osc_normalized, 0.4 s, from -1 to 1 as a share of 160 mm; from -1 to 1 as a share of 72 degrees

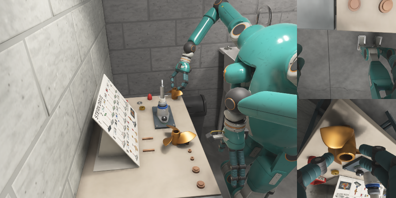R 339 -364 874, 38 34 -86, -67 74 -1, 38, tips 0 -28 145, 12 27 147, -12 27 146. L 276 307 907, 0 0 -100, 0 -100 0, 126, tips 0 75 145, 12 -74 147, -12 -74 147. Base. Camera 535 842 1453, -2 -88 -47, -100 5 -5

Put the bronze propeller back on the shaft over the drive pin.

[0.006, 0.007, -0.012, 0.000, 0.000, 0.000, 0.40, 0.000, 0.000, 0.000, 0.000, 0.000, 0.000, 0.000, 0.000, 0.000, 0.000, 0.000, 0.000, 0.000, 0.000, 0.000, -1.00, 0.000, 0.000, 0.000, 0.000, 0.000, 0.000, 0.000, 0.000, 0.000, 0.000, 0.000, 0.000]
